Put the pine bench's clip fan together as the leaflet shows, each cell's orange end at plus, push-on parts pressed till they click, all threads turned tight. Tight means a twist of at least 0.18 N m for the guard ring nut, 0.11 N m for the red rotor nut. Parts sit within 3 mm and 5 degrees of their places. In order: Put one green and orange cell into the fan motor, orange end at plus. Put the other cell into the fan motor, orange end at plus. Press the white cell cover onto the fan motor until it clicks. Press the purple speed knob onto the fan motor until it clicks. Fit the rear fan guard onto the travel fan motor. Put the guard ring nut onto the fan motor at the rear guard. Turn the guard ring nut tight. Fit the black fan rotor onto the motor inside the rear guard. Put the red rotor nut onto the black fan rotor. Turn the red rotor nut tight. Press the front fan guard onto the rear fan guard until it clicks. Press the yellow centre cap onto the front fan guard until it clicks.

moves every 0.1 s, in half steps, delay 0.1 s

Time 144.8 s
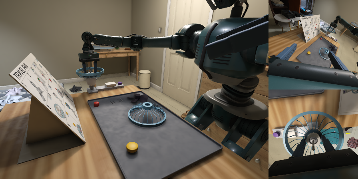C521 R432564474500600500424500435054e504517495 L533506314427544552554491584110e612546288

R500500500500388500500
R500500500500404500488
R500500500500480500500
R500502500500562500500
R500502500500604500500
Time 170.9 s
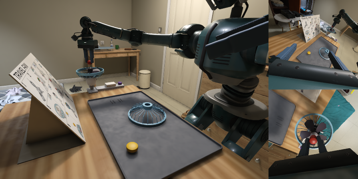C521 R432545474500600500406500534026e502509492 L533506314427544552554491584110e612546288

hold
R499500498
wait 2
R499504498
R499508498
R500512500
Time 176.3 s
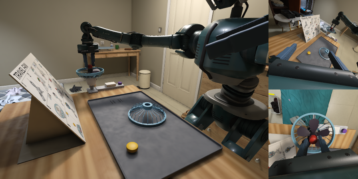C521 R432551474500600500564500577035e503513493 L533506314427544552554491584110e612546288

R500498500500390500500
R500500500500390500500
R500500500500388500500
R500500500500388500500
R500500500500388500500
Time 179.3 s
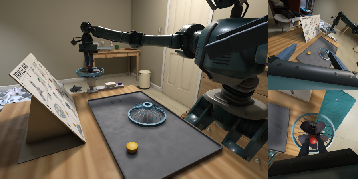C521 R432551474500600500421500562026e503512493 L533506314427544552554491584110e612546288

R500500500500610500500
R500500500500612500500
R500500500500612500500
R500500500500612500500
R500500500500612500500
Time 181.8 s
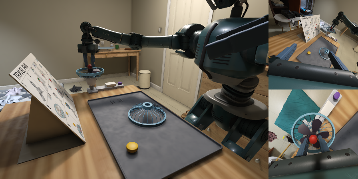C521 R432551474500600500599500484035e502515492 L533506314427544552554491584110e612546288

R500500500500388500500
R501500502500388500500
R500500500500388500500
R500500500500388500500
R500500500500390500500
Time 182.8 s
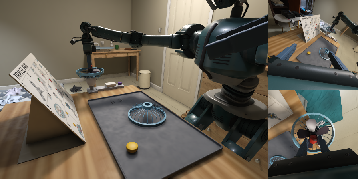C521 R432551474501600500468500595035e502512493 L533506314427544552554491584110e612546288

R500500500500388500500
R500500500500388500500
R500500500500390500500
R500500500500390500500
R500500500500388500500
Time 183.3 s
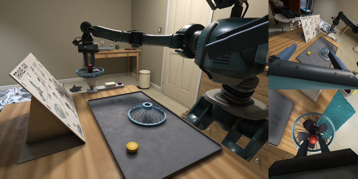C521 R432551474501600500402500522035e503511493 L533506314427544552554491584110e612546288

R500500500500388500500
R500500500500388500500
R500500500499388498500
R500500500499388498500
R500500500498388501500
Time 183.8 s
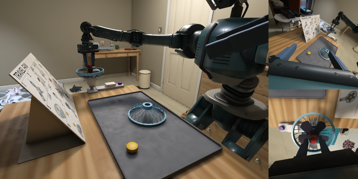C521 R432551474501600500431501427035e503510494 L533506314427544552554491584110e612546288

R500500500498388501500
R501500502500404500488
R500500500500480500500
R500500500500562500500
R500500500500604500500
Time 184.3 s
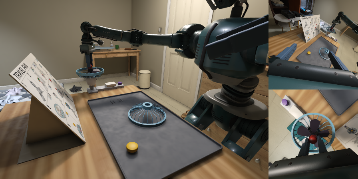C521 R432551474500600500483500401026e503510494 L533506314427544552554491584110e612546288

R500500500502612499500
R500500500502612499495
R501500502500612500500
R501500502500612500500
R501500502500612500500
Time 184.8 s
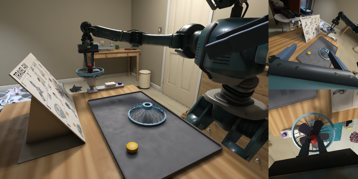C521 R432551474500600500407500463026e503510494 L533506314427544552554491584110e612546288

R501500502500612500500
R501500502502612499500
R501500502502612499500e499510496 Le500498500
R501500502500612500500
R501500502500612500500
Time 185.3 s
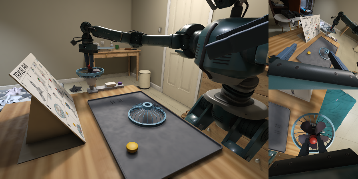C521 R432551474500600500421500561026e503512493 L533506314427544552554491584110e612546288

R503500501500612500500
R503500501502612499500
R503500501501612497500
R503500501499612498500
R502500499500610500500
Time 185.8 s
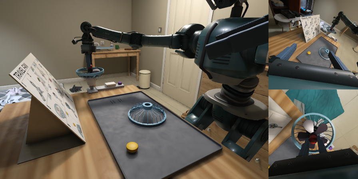C521 R432551474500600500511500599026e503513493 L533506314427544552554491584110e612546288

R502500499502610499500
R502500499500612500500
R502500499500612500500
R502500499499612498500
R502500499499612498500
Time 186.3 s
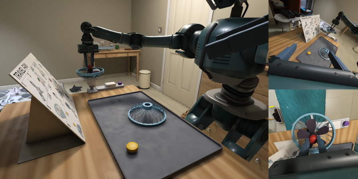C521 R432551474500600500591500542026e503514493 L533506314427544552554491584110e612546288

R502500499499612498500
R500500500500612500500
R500500500501610497500
R500500500499612498500
R500500500500604500500
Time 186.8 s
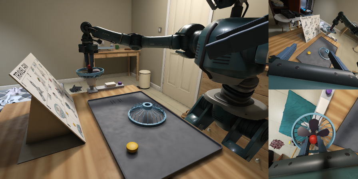C521 R432551474501600500583500444026e502515492 L533506314427544552554491584110e612546288

R500500500500566500500
R500500500500524500500
hold
hold
R500500500500454500510
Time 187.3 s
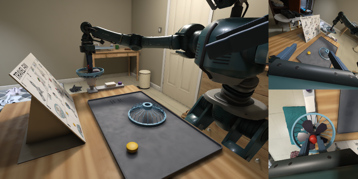C521 R432551474500600500555500416026e502516492 L533506314427544552554491584110e612546288

R500500500500410500509
R500500500500390500500
R500500500500388500500
R500500500500388500500
R500500500500388500500
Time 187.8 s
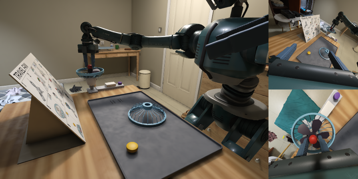C521 R432551474500600500599500484035e502515492 L533506314427544552554491584110e612546288

R500500500500388500500
R500500500500390500500
R500500500500390500500
R500500500500388500500
R500500500500388500500
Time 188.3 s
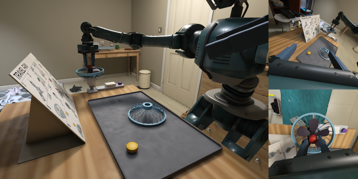C521 R432551474500600500565500576035e503513493 L533506314427544552554491584110e612546288

R500500500500388500500
R500498500499388498500
R500500500499388498500
R500500500498390501500
R500500500498390501500
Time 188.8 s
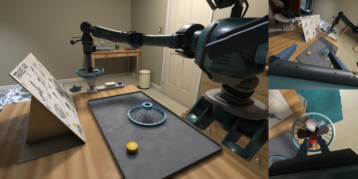C521 R432551474501600500468500595035e503512493 L533506314427544552554491584110e612546288

R500500500500388500500
R500500500500388500500
R500500500500388500500
R500500500500388500500
R500500500498390501500
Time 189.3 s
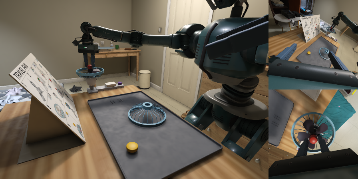C521 R432551474501600500402500522035e503511494 L533506314427544552554491584110e612546288

R500500500498390501500
R500500500500388500500
R500500500500388500500
R500500500500388500500
R500500500500388500500
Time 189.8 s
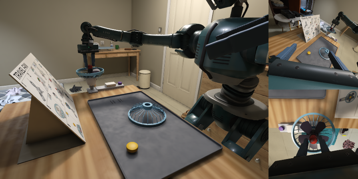C521 R432551474500600500431500428035e503510494 L533506314427544552554491584110e612546288

R500500500500388500500
R500500500500404500488
R500500500500480500500
R500500500500562500500
R500500500500604500500
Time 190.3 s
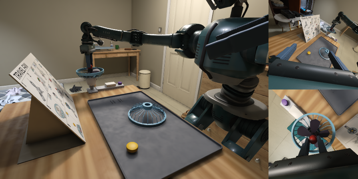C521 R432551474500600500482500402026e503510494 L533506314427544552554491584110e612546288

R500500500500612500500
R500500500500612500496
R501500502502612499500
R501500502502612499500
R501500502500612500500
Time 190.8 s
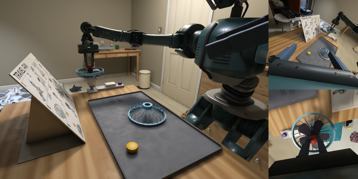C521 R432551474500600500407500464026e503510494 L533506314427544552554491584110e612546288

R501500502500612500500
R501500502500612500500
R501500502502612499500e499510496 Le500500500
R501500502501612497500
R503500501500612500500
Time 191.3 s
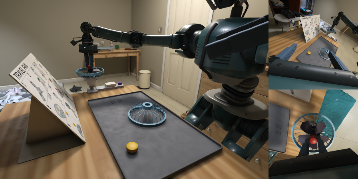C521 R432551474500600500421500561026e503512494 L533506314427544552554491584110e612546288

R503500501500612500500
R503500501500612500500
R503500501501612497500
R503500501499612498500
R503500501500612500500
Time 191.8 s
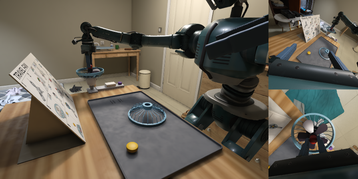C521 R432551474500600500512500599026e503513493 L533506314427544552554491584110e612546288

R502500499500612500500
R502500499499612498500
R502500499499612498500
R502500499500612500500
R502500499502610499500
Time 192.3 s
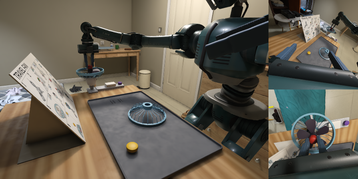C521 R432551474500600500591500541026e503514493 L533506314427544552554491584110e612546288

R502500499499610498500
R502500499500612500500
R500500500500612500500
R500500500499612498500
R500500500500604500500
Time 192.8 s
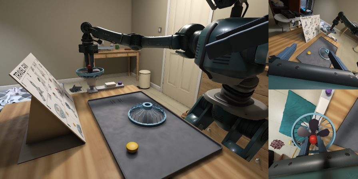C521 R432552474500600500582500443026e502515492 L533506314427544552554491584110e612546288

R500500500500566500500
R500500500500526500500
hold
hold
R500500500500454500510
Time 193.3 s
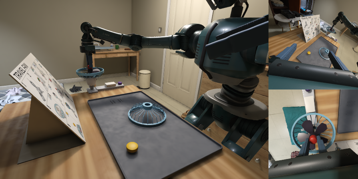C521 R432552474500600500553500415026e502516492 L533506314427544552554491584110e612546288

R500500500500408500509
R500500500500390500500
R500500500500388500500
R500500500500388500500
R500498500500388500500
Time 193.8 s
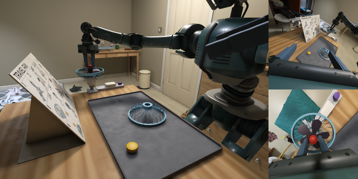C521 R432552474500600500599500483035e503515493 L533506314427544552554491584110e612546288

R500498500500388500500
R500500500500388500500
R500502500500388500500
R499500498500388500500
R500500500500388500500
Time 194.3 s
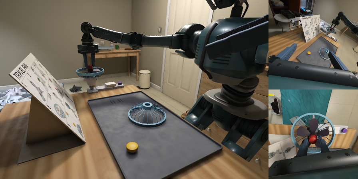C521 R432552474500600500565500576035e503513493 L533506314427544552554491584110e612546288

R500500500500388500500
R500500500500388500500
R500500500500388500500
R500500500499388498500
R500500500499388498500
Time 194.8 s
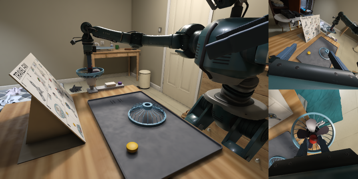C521 R432551474500600500468500595035e503512494 L533506314427544552554491584110e612546288

R500500500498388501500
R500500500498388501500
R500500500500388500500
R500500500500390500500
R500500500500390500500
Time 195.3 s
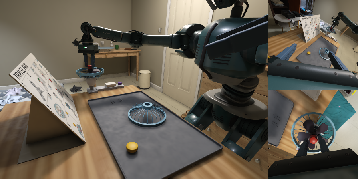C521 R432552474501600500402501521035e503511494 L533506314427544552554491584110e612546288

R501500502500388500500
R500500500500388500500
R500500500500388500500
R500500500500388500500
R500500500500388500500
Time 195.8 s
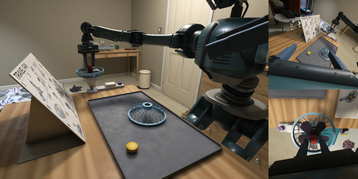C521 R432552474500600500431500427035e503510494 L533506314427544552554491584110e612546288

R500500500499388498500
R500500500499404498485
R499500498500478500500
R500500500500558500500
R500500500500598500500
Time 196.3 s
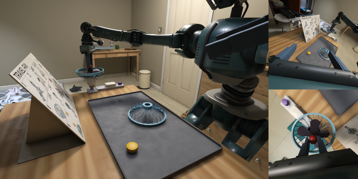C521 R432552474501600500483500401026e503510494 L533506314427544552554491584110e612546288

R500500500500606500500
R500500500500606500500
R501500502500606500493
R501500502502606499500
R501500502502606499504
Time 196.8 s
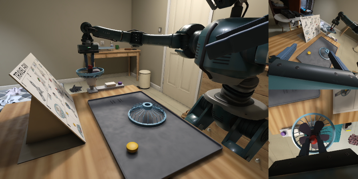C521 R432552474501600499409500458025e503510494 L533506314427544552554491584110e612546288

R501500502500606500500
R501500502500606500500
R501500502502606499500
R501500502502606499500e499510496 Le500500500
R501500502502606499500
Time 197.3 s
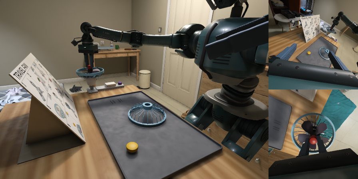C521 R432552474500600500414500551025e503511494 L533506314427544552554491584110e612546288

R503500501500606500500
R503500501500606500500
R503500501502606499500
R503500501501606497500
R503500501499606498500
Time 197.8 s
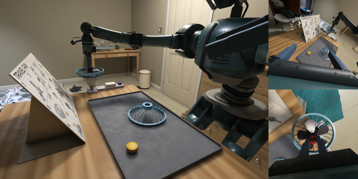C521 R432552474500600500494500600025e503513493 L533506314427544552554491584110e612546288

R503500501500606500500
R502500499502606499500
R502500499499606498500
R502500499499606498500
R502500499502606499500
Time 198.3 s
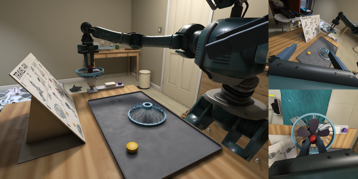C521 R432552474500600499580500561025e503514493 L533506314427544552554491584110e612546288

R502500499502606499500
R502500499499606498500
R502498499500604500500
R500498500500590500500
R500500500500574500490
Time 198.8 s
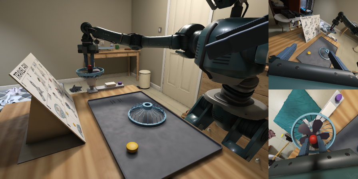C521 R432552474500600500596500472027e503515493 L533506314427544552554491584110e612546288

R500500500500566500490
R500500500500560500490
R500500500500538500500
hold
R500500500500504500504
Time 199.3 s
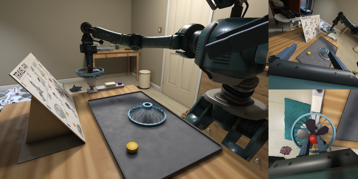C521 R432552474500600500574500432025e502516492 L533506314427544552554491584110e612546288

hold
hold
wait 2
R500500500500502500510
hold
hold
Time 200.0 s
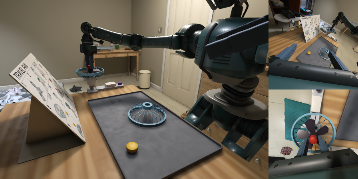C521 R432552474500600500573500431035e502516492 L533506314427544552554491584110e612546288

hold
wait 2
R500488500
R502474499500500500525
R513458489500496500500
R528452476501488497500
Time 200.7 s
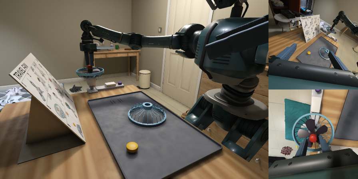C521 R432548474500600500573500431044e502514492 L533506314427544552554491584110e612546288

R540466468501478497500
R546486462503468497500e509502522
R548498461505464496500e510496524
R548500461505462496500e510486524
R548504461503462497500e510486524
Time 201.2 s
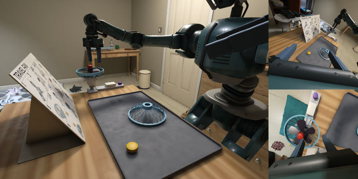C521 R444542465502600503588500452060e504513496 L533506314427544552554491584110e612546288

R546506462503462497500e508482518 Le500500500
R546508462504464499500e509480516
R546506462504464499500e506476511
R544508462504464499500e504476507
R544508462504462499500e503474503
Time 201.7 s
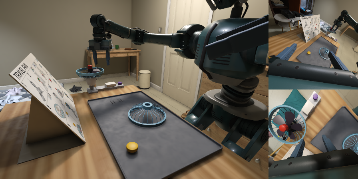C521 R456543454501600508599500485060e507508501 L533506314427544552554491584110e612546288

R546510462504462499500e499486498
R544508462504464499500e499496498
R544510462504464499500 L500500500
R544512462504464501500
R544512460504462501500
